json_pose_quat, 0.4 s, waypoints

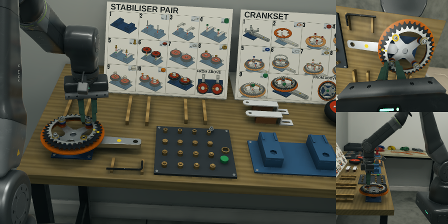R 476 -140 79, 0 0 -100, -9 100 0, 19. Base. Camera -441 -231 737, 81 -11 -57, -10 -99 5
{"arm": {"position": [0.476, -0.140, 0.079], "rotation": [0.000, 0.043, -0.999, -0.001], "gripper": 0.019}, "base": [0.000, 0.000, 0.000]}

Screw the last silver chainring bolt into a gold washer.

{"arm": {"position": [0.476, -0.147, 0.091], "rotation": [0.001, 0.069, -0.998, -0.001]}}
